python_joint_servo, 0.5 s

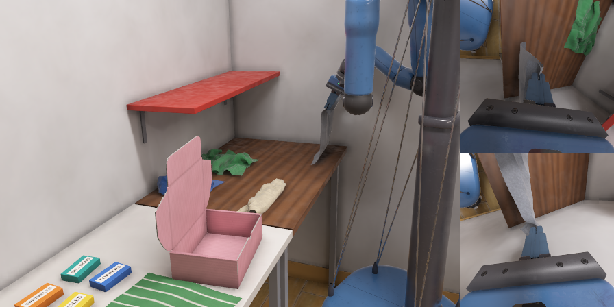R joints 12 -16 137 13 -96 65, 404 -232 283, 45 14 -88, 84 27 47, 2. L joints -60 -2 119 -28 -109 -23, 340 -35 255, 43 14 -89, 85 27 45, 2. Torso joints 841. Base. Camera -588 1535 642, 66 -69 -31, -73 -68 -5
right.servo_j([0.208, -0.274, 2.392, 0.233, -1.676, 1.130])
right.gripper.move(0.002)
left.servo_j([-1.046, -0.029, 2.077, -0.488, -1.901, -0.407])
left.gripper.move(0.002)
torso.move(0.841)
base.move(0.000, 0.000, 0.000)

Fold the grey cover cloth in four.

right.servo_j([0.206, -0.263, 2.395, 0.231, -1.699, 1.136])
right.gripper.move(0.004)
left.servo_j([-1.043, -0.028, 2.084, -0.489, -1.907, -0.413])
